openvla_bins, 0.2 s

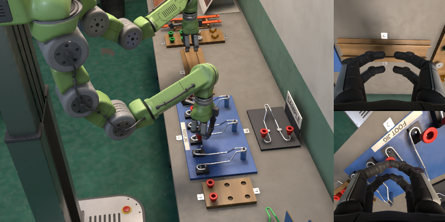R 129 78 1613, 4 75 66, 49 -59 64, 0, tips 18 -4 142, 18 7 143, -18 6 145, -18 -6 145. L 101 -268 1960, 4 76 65, -10 -64 76, 16, tips 19 16 130, 18 -16 131, -18 -16 131, -18 16 131. Base. Camera 1179, -4 -76 -65

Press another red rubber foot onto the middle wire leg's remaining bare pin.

132 118 113 128 128 128 0 128 128 128 128 128 128 128 128 128 128 128 128 129 128 129 128 128 128 32 128 128 128 128 128 128 128 128 128 128 128 128 128 128 128
